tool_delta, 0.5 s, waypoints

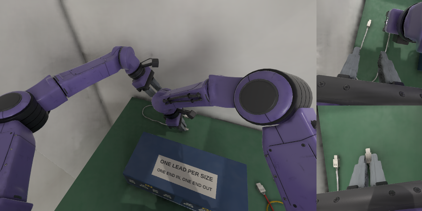R 113 581 389, 44 90 4, -26 16 -95, 11. L -3 451 482, 59 81 -3, -27 16 -95, 38. Base. Camera 612, 0 74 67, 100 0 0

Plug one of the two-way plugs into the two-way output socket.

R541524496499501500489 L536490626501500498500 B500500500
